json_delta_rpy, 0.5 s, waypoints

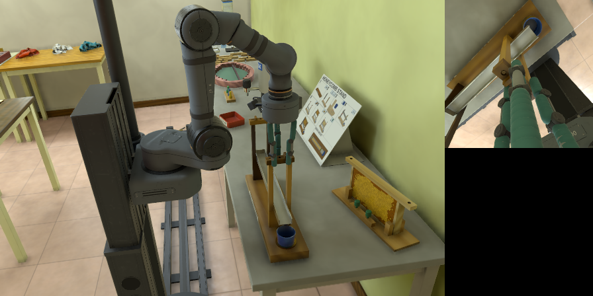R 396 -47 294, 1 0 -100, 1 -100 0, 33. Base. Camera 165 -961 865, 6 87 -49, 99 -11 -7

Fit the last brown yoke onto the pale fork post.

{"arm": {"position": {"x": -0.2, "y": 0.0, "z": -5.3}, "rotation": {"roll": -0.3, "pitch": 0.5, "yaw": 0.0}, "grip": 0.20}}
